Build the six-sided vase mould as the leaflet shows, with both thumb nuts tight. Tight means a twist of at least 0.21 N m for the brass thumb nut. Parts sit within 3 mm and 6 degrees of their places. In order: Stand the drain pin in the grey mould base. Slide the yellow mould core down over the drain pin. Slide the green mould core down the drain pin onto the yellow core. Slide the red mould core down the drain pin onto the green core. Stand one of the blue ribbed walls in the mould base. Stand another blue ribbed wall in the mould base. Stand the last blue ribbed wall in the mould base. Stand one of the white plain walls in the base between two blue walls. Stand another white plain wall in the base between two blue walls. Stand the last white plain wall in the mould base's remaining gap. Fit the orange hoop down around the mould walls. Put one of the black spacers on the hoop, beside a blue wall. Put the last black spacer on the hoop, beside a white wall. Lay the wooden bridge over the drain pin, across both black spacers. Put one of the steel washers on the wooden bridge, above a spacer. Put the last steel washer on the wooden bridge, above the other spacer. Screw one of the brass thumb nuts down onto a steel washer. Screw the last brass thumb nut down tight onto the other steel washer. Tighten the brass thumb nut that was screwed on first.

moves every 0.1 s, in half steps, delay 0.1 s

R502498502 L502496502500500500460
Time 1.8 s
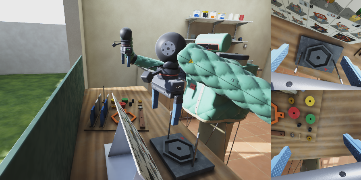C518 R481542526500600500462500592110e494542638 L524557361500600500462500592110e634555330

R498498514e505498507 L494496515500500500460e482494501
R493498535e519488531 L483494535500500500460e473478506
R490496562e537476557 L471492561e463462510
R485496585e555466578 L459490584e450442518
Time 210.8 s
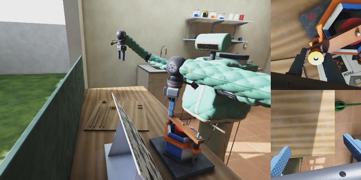C518 R467542600500600500462500592110e539543687 L543577405500600500475500403037e644535331

L504496499500396500500
L504496499500392500500e494488503
L504500497500392500500
L502498498500396500500e493486505
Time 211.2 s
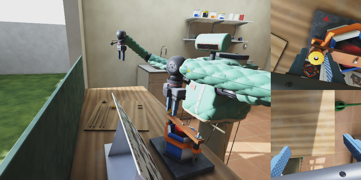C518 R467542600500600500462500592110e539543687 L543577405500600500561500420037e645533332

L502498500500396500500
L502496500500394500500e493484505
L504496499500394500500
L504498499500392500500e493486505
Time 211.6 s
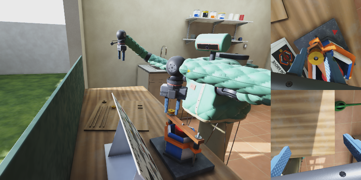C518 R467542600500600500462500592110e539543687 L542577405500600500598500479037e646529332

L504498497500394500500
L504498497500394500500e495486505
L504498499500394500500
L502498500500396500500e495484505
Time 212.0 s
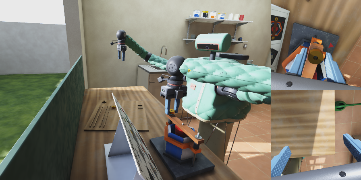C518 R467542600500600500462500592110e539543687 L543577405500600500583500556037e647527333

L502498500500394500500
L504496499500394500500e495486505
L504498499500394500500
L502498498500396500500e495484505
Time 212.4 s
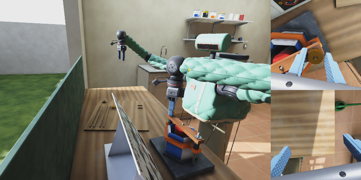C518 R467542600500600500462500592110e539543687 L543577405500600500517500599037e647524334

L502498498500394500500
L504498499500394500500e495482507
L504498499500394500500
L502496500500396500500e495484505
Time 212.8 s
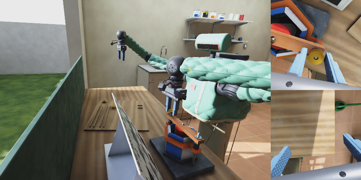C518 R467542600500600500462500592110e538543687 L543577405500600500439500579037e648520335

L502496500500396502500
L504498499500400502500e495480509
L504498497500418500500
L502496498500442500500
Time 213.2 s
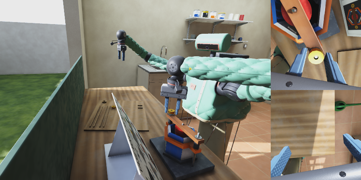C518 R467542600500600500462500592110e538543687 L543577405500600500401500516037e649516336

L502498500500476500500
hold
L504498499500500500500
L504498499500500500463
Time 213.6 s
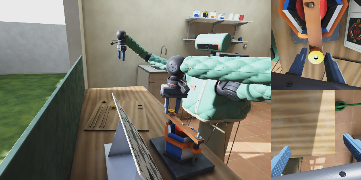C518 R467542600500600500462500592110e538543687 L543577405500600500400500498037e649516336

hold
hold
hold
hold
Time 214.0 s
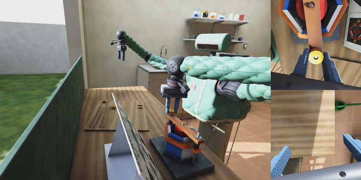C518 R467542600500600500462500592110e538543687 L543577405500600500400500498027e649516336

hold
L504498499500524500500
L504498499500568500500e489508498
L504498499500598500500
L504498499500608500500e487518494
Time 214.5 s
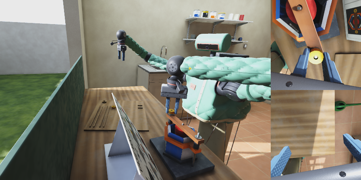C518 R467542600500600500462500592110e539543687 L543577405500600500409500542027e649518336

L504498499500606500500
L504498499500610500500e487516496
L504498499502608500500
L504498499500608500500e487516496
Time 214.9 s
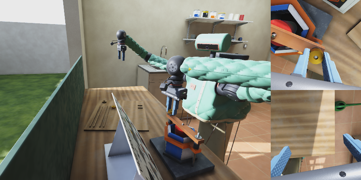C518 R467542600500600500462500592110e539543687 L543577405500600500478500598027e648522334

L504498499500606500500
L504498499500608500500e488512498
L504498499500608500500
L504498499500608500500e486512498
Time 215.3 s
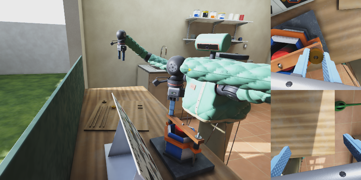C518 R467542600500600500462500592110e539543687 L543577405500600500556500583027e647525333

L504498499500608500500
L504498499500608500500e486514498
L504498499500606500500
L504498499500606500500e488514498
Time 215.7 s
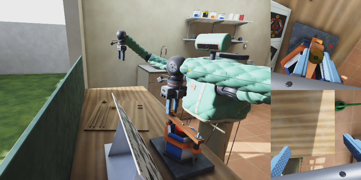C518 R467542600500600500462500592110e539543687 L543577405500600500599500516027e646529332

L504498499500608500500
L504498499500608500500e486510500
L504498499500608500500
L504498499500608500500e488508500
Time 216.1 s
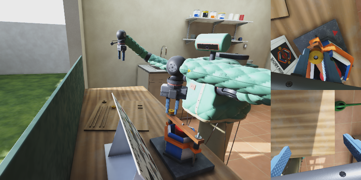C518 R467542600500600500462500592110e539543687 L543577405500600500579500438027e646531332

L504498499500610500500
L504498499500608500500
L504498499500608500500e489512498
L504498499500608500500
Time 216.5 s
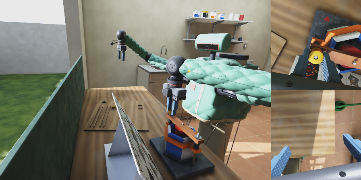C518 R467542600500600500462500592110e539543687 L543577405500600500519500402027e645534331

L504498499500600500500
L504498499500584500500e490508500
L504498499500556500500
L504498499500528500500
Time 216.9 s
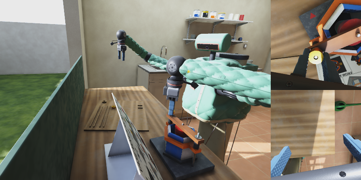C518 R467542600500600500462500592110e539543687 L543577405500600500458500409027e645536331

hold
hold
L504498499500498500514
L504498499500498500510
hold
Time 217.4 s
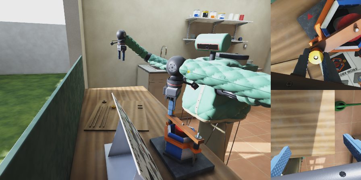C518 R467542600500600500462500592110e539543687 L543577405500600500455500411035e644536331

hold
L502498498500492500500
L502498498500456500500
L502498500500416500500e492490503
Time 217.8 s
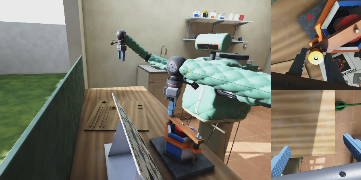C518 R467542600500600500462500592110e538543687 L543577405500600500469500405037e644536331

L504498499500398500500
L504498499500394500500e496486503
L504498499500394500500
L502498500500396500500e494488503
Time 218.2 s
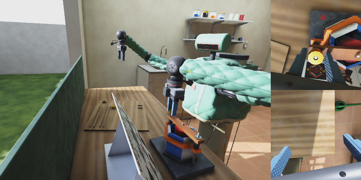C518 R467542600500600500462500592110e539543687 L543577405500600500545500411037e645533332

L502498498500396500500
L502496498498394500500e494486503
L504498499500396500500
L504498501500398500500e498486502
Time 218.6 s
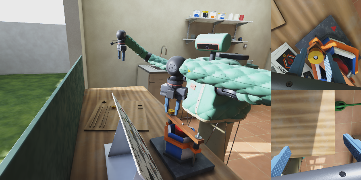C518 R467542600500600500462500592110e539543687 L543577405500600500595500470037e646530332

L504500499500394500500
L502496500500394500500e493484505
L502498498500396500500
L504498497500394500500e495486505
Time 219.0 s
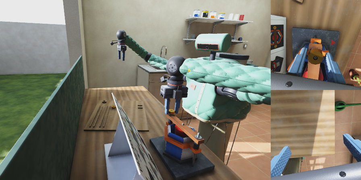C518 R467542600500600500462500592110e539543687 L543577405500600500592500538037e646527333

L504498499500394500500
L502496500500396500500e495484505
L502498500500396500500
L504498499500396500500e497486505
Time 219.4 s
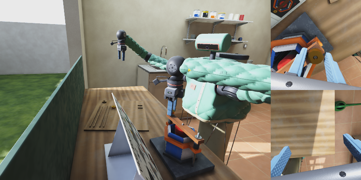C518 R467542600500600500462500592110e538543687 L543577405500600500527500596037e647524334

L504498499500396500500
L502496498500394500500e495484505
L502498498500396500500
L504498499500396500500e497484505
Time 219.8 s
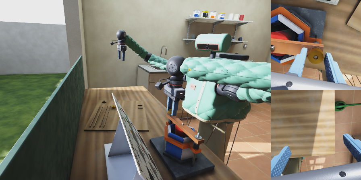C518 R467542600500600500462500592110e538543687 L543577405501600500459500591037e648521334

L504498499500394502500
L502498500500396502500e495478509
L502498500500396500500
L502496500500398500500
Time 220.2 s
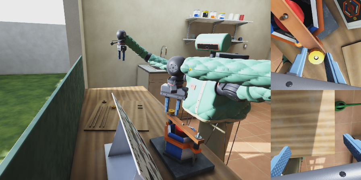C518 R467542600500600500462500592110e539543687 L543577405500600500403500524037e649517336

L504498497500410500500e495486505
L504498497500430500500
L504498499500458500500
hold
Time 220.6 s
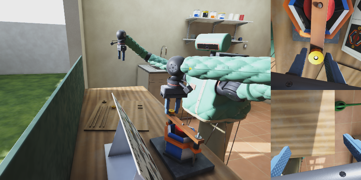C518 R467542600500600500462500592110e539543687 L543577405500600500403500474037e649515337

hold
L502498500500502500463
hold
hold
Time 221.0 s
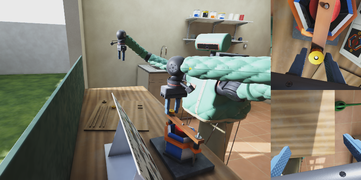C518 R467542600500600500462500592110e539543687 L543577405500600500404500472031e649515337

hold
L504498497500506500500
L504498497500544500500e492504499
L504498497500584500500
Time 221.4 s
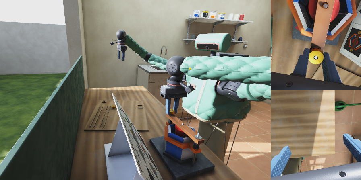C518 R467542600500600500462500592110e539543687 L543577405500600500401500485027e649515336

L504498497500604500500e489518494
L504498499500604500500
L504498499500606500500e487514496
L504498499500606500500
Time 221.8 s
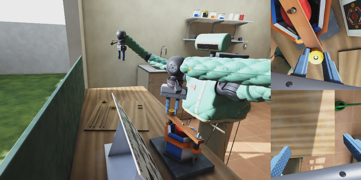C518 R467542600500600500462500592110e538543687 L543577405500600500420500560027e648519335

L504498499500604500500e489514496
L504498499500604500500
L504498499500606500500e487514496
L504498499500606500500
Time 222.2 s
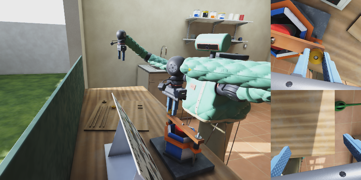C518 R467542600500600500462500592110e539543687 L543577405500600500477500597027e648523334

L504498499500606500500e487516496
L504498499500602500500
L504498499500604500500e488512498
L504498499500604500500
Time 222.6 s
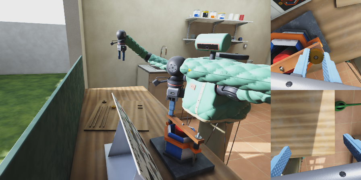C518 R467542600500600500462500592110e539543687 L543577405500600500561500579027e647526333

L504498499500606500500e488508500
L504498499500606500500
L504498499500604500500
L504498499500604500500e486514498
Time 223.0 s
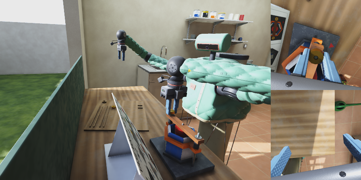C518 R467542600500600500462500592110e539543687 L543577405500600500599500510027e646530332

L504498499500606500500
L504498499500606500500e486508500
L504498499500604500500
L504498499500604500500e488510500
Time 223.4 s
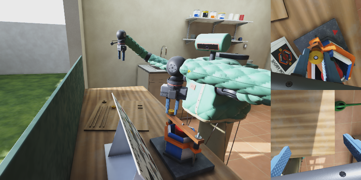C518 R467542600500600500462500592110e539543687 L543577405500600500577500436027e646532332

L504498499500606500500
L504498499500604500500
L504498499500604500500e489510498
L504498499500602500500
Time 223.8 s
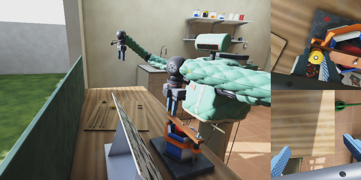C518 R467542600500600500462500592110e539543687 L543577405500600500517500401027e645535331

L504498499500588500500
L504498499500572500500e490506500
L504498499500542500500
hold
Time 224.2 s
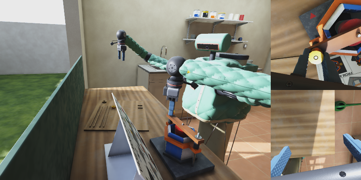C518 R467542600500600500462500592110e539543687 L543577405500600500456500410027e644536331

hold
L504498499500500500515
L504498499500500500510
hold
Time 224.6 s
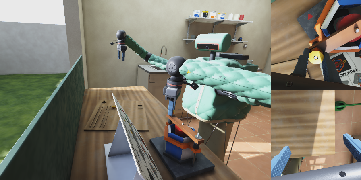C518 R467542600500600500462500592110e539543687 L543577405500600500455500411035e644536331

hold
L502498500500492500500
L502498498500454500500
L502498498500414500500e494490503
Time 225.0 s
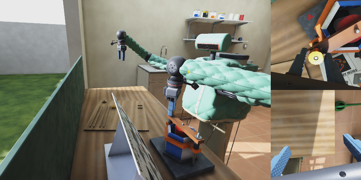C518 R467542600500600500462500592110e539543687 L543577405500600500469500405037e644536331

L504498499500396500500
L504496499498394500500e494488503
L504498499498392500500
L502498500500394500500e494488503
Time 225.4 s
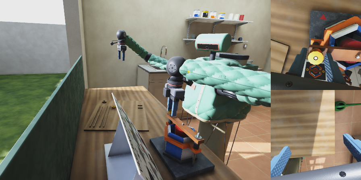C518 R467542600500600500462500592110e539543687 L543577405500600499537499407037e645533332

L502498498500392502500
L504496499500394502500e497484505
L504498499500396500500
L502496500500394500500e492488503
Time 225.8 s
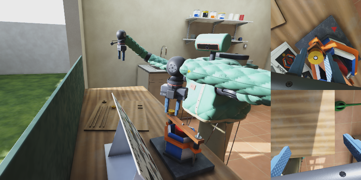C518 R467542600500600500462500592110e539543687 L543577405500600500596500472037e646530332

L502500500500392500500
L504498499500394500500e495486505
L504498497500394500500
L504498497500396500500e497484505
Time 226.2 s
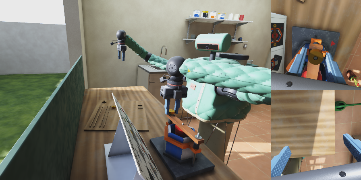C518 R467542600500600500462500592110e538543687 L543577405500600500586500551037e646528333

L502498500500392500500
L502496500500392500500e494486503
L502498500500392500500
L504498499500392502500e497482507
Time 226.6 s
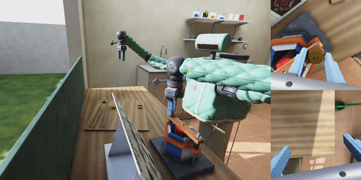C518 R467542600500600500462500592110e539543687 L543577405501600500522500598037e647525334

L504498499500392502500
L504496499500392500500e497484505
L502498498500396500500
L502498498500394500500e495480507
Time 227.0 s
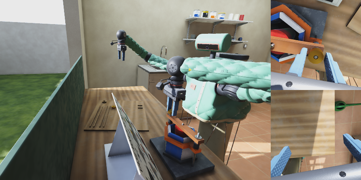C518 R467542600500600500462500592110e539543687 L543577405500600500444500583037e648521335

L502498500500394500500
L504496499500396502500
L504498499500392502500e497484507
L504498499500396500500
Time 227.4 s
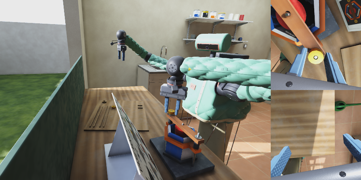C518 R467542600500600500462500592110e538543687 L543577405500600500404500527037e649518336

L502498500500408500500e493480507
L502498498500430500500
L502498498500458500500
hold
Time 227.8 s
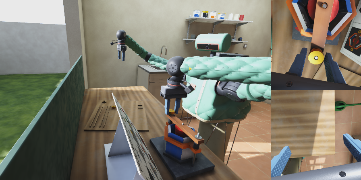C518 R467542600500600500462500592110e538543687 L543577405500600500407500464037e649515337

L504498499
L504498499500500502463
hold
hold
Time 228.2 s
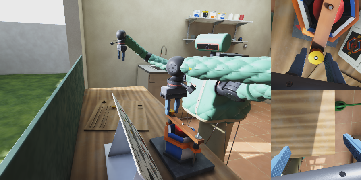C518 R467542600500600500462500592110e538543687 L543577405499600500407499464028e650515337

hold
L504498499500508500500
L504498499500546500500e488502500
L504498499500584500500
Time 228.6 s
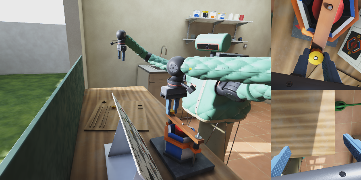C518 R467542600500600500462500592110e539543687 L543577405500600500403500477027e649515336

L504498499500602500500
L504498499500604500500e485516496
L504498499500606500500
L504498499500606500500e487516496
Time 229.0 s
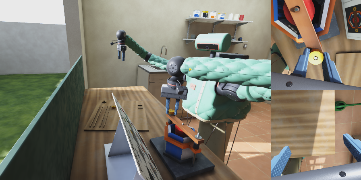C518 R467542600500600500462500592110e539543687 L543577405500600500415500553027e649520335

L504498499500608500500
L504498499500608500500e486512498
L504498499500606500500
L504498499500606500500e484512499
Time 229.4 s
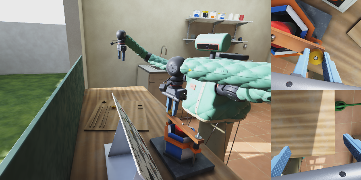C518 R467542600500600500462500592110e539543687 L543577405500600500480500598027e648523334

L504498499500606500500
L504498499500606500500e489514496
L504498499500608500500
L504498499500606500500e488512498
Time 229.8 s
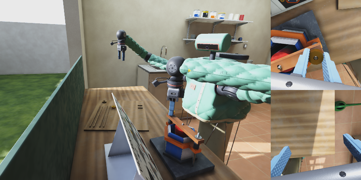C518 R467542600500600500462500592110e539543687 L543577405500600500548500588027e647526333

L504498499500606500500
L504498499500608500500e486512498
L504498497500604500500
L504498497500606500500e489512498
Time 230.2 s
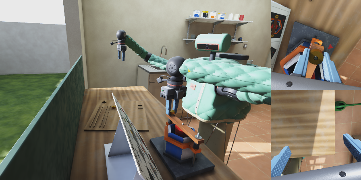C518 R467542600500600500462500592110e539543687 L543577405500600500597500525027e646529332

L504498497500604500500
L504498497500606500500e489512498
L504498497500606500500
L504498497500608500500e489512498
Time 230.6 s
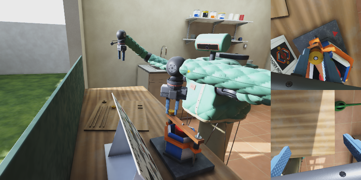C518 R467542600500600500462500592110e539543687 L543578405500600500580500441027e645532332

L504498497500608500500
L504498499500606500500e488508500
L504498499500604500500
L502498500500604500500
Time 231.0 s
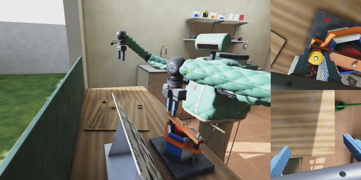C518 R467542600500600500462500592110e539543687 L543578405500600500522500402027e645534331

L504498499500590500500e488510500
L504498499500572500500
L504498499500540500500
hold
